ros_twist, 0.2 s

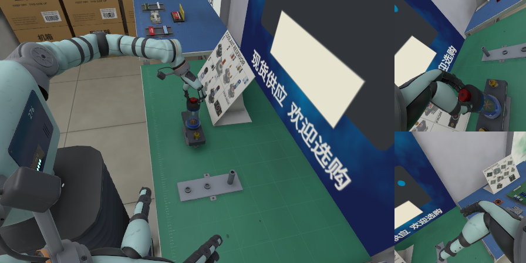R 362 -303 528, 44 75 -48, 71 -63 -33, 81, tips 13 -10 103, 18 89 104, 3 90 105. L 508 280 208, 1 1 -100, -83 56 0, 32, tips 13 -17 104, 20 -62 105, 6 -61 105. Base. Camera 352 -412 801, 17 65 -74, 98 -22 3

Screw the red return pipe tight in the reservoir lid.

right_twist: {linear: {x: 0.000, y: 0.000, z: 0.000}, angular: {x: 0.00, y: 0.00, z: 0.00}}
right_gripper: {position: 0.081}
right_thumb: {thumb_x: 0.000, thumb_y: 0.000, thumb_z: 0.000}
right_index: {index_x: 0.000, index_y: 0.000, index_z: 0.000}
right_middle: {middle_x: 0.000, middle_y: 0.000, middle_z: 0.000}
left_twist: {linear: {x: -0.002, y: 0.003, z: -0.005}, angular: {x: 0.02, y: 0.03, z: 1.91}}
left_gripper: {position: 0.032}
left_thumb: {thumb_x: 0.000, thumb_y: 0.000, thumb_z: 0.000}
left_index: {index_x: 0.000, index_y: 0.000, index_z: 0.000}
left_middle: {middle_x: 0.000, middle_y: 0.000, middle_z: 0.000}
cmd_vel: {linear: {x: 0.000, y: 0.000}, angular: {z: 0.00}}
